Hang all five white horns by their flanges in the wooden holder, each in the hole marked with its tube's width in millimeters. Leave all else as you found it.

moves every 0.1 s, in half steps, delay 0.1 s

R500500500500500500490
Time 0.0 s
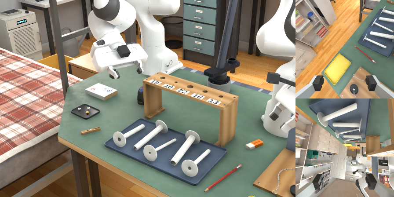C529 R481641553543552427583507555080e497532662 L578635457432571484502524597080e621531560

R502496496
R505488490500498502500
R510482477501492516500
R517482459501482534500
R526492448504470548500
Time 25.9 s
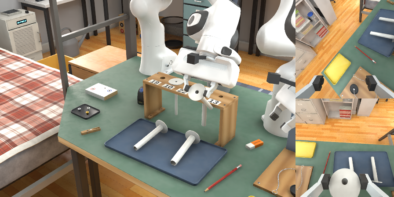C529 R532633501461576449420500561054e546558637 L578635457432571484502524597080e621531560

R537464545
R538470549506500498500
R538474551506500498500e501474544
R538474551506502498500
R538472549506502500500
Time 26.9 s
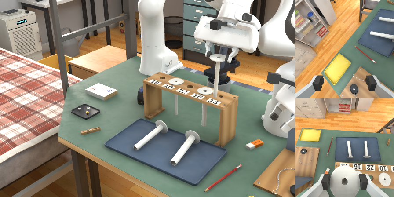C529 R552617527462580453421498561054e543543660 L578635457432571484502523597080e621531560

R516500521
R507502511502500500500
hold
hold
hold
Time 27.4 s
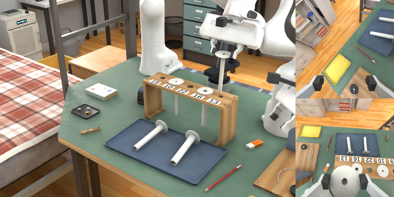C529 R556617532462580454420497561054e542541663 L578635457432571484502524597080e621531560

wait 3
R500502498494500498500
R500506498490500495500
R500508500494500496500
R498508500
R498508500
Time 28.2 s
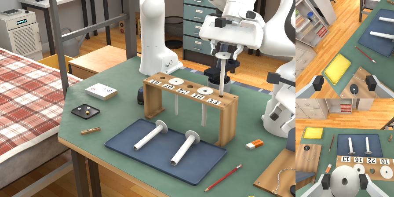C529 R557619532464579451421502561054e542541664 L578635457432571484502524597080e621531560

R500510500
R502510500
R500510500
R500506500
hold
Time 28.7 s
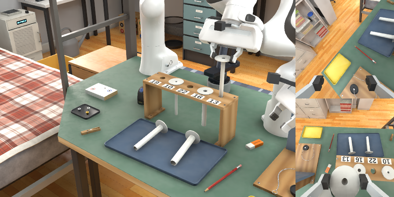C529 R556621532464579451421502561054e543542663 L578635457432571484502524597080e621531560

hold
R500514500502500498500
R500532500506500496500
R500556500517500487500
R500572500530498478500
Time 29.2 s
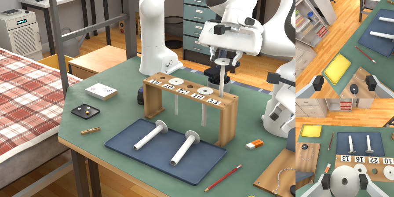C529 R556625532465581453421502561054e544543662 L578635457432571484502524597080e621531560

R498582500534498473500
R502584502530498474500
R502578502517500483500
R500566502506500494500
R500544502
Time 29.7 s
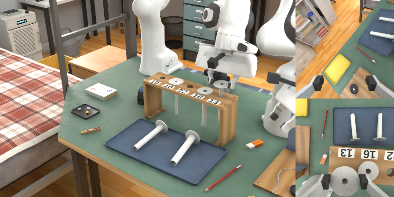C529 R557646532482595474421502561054e542547649 L578635457432571484502524597080e621531560

R500524500500500500516
R500508500
hold
R500500500
hold
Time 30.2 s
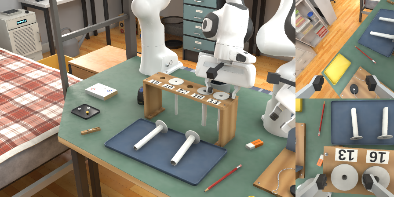C529 R556652532482595474421502561070e544550646 L578635457432571484502524597080e621531560

hold
hold
R494490498502496500500
R489478493506486500500
R481470486514462505500
R475470482519438508500
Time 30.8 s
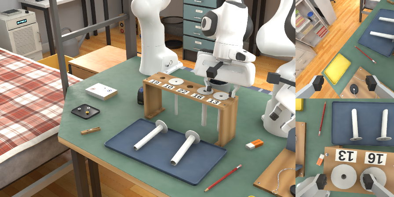C529 R555650531483595475418500557070e542549646 L578635457432571484502524597080e621531560

R471474480523422508500
R471482480526416506500
R473490482524412504500
R471494480522412502500e474508472
R469496480520410498500e478512470
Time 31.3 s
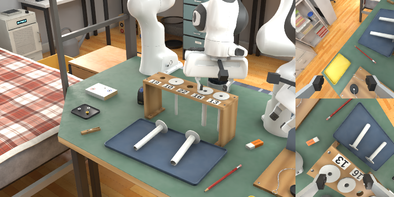C529 R548645526491599487402489486070e531547640 L578635457432571484502524597080e621531560

R471502480520410496500
R469506480519410493500
R471510482517410491500
R469512482513410489500
R473518482511410487500
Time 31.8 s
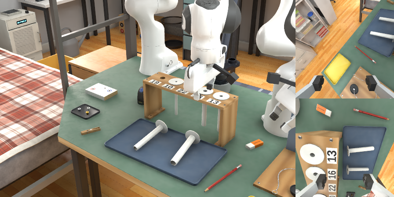C529 R540645521500600502449502414070e524551631 L578635457432571484502524597080e621531560

R475522484509412483500
R475526486510412481500e477530464
R477530488508412479500e477534466
R483538491506412474500e475536466
R482548495504414472500
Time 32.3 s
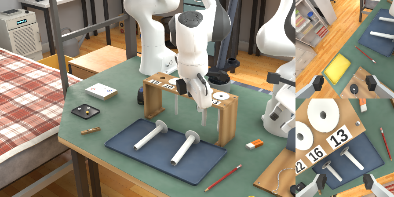C529 R533652517509598516533512406070e516559621 L578635457432571484502524597080e621531560

R484560499502420474500
R493572508502442480500
R501574512501468486500
R505556510498488494500
R502532506498498498500
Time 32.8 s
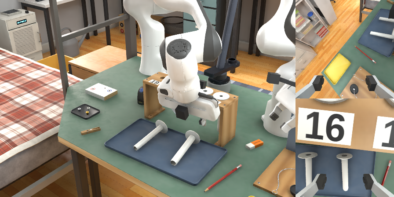C529 R531668518516595526584501445070e510569613 L578635457432571484502524597080e621531560

R504512504
hold
R500500500
hold
hold
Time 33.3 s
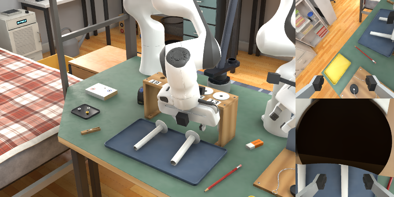C529 R531673519517595526584500446070e510570612 L578635457432571484502524597080e621531560

hold
R502510502
R504522506
R507542513
R509552513
R509552515e513518493
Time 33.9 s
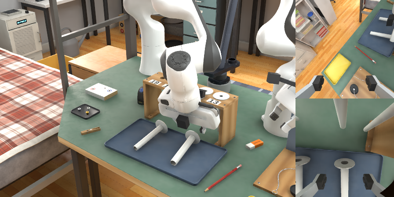C529 R532677520517595525584499446070e510571612 L578635457432571484502524597080e621531560

R507540513
R505526508500500502500
R500514504
R502504500
hold
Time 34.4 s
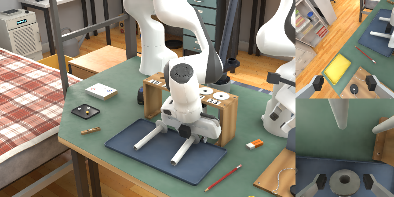C529 R534687523516595526584500446070e512575610 L578635457432571484502524597080e621531560

R500500500500500500475
hold
R500500500
hold
hold
